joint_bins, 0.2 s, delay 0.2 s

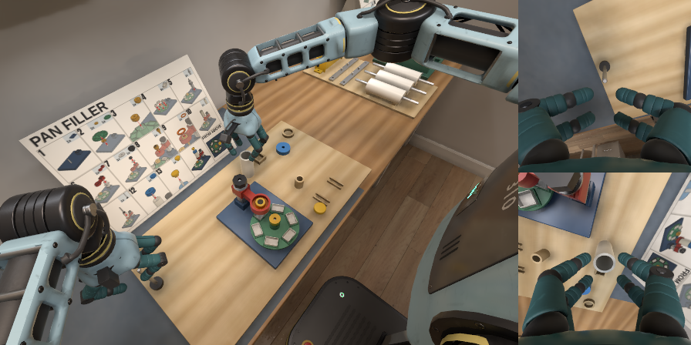R joints 90 12 -103 65 -84 78 -146, 549 -43 114, 0 0 -100, 95 32 0, 35, tips 19 -26 131, 19 26 131, -19 26 131, -19 -26 131. L joints 78 66 -83 101 -95 87 -74, 471 323 137, -1 0 -100, -34 -94 0, 24, tips 19 20 109, 19 -20 109, -19 -20 109, -19 20 109. Torso joints 713. Base. Camera 204 262 608, 43 -43 -79, -74 -67 -3

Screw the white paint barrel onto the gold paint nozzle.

128 128 128 128 128 128 128 81 128 128 128 128 128 128 128 128 128 128 128 128 128 128 128 128 128 128 128 239 128 149 131 128 110 132 128 110 132 128 145 132 128 128 128 128
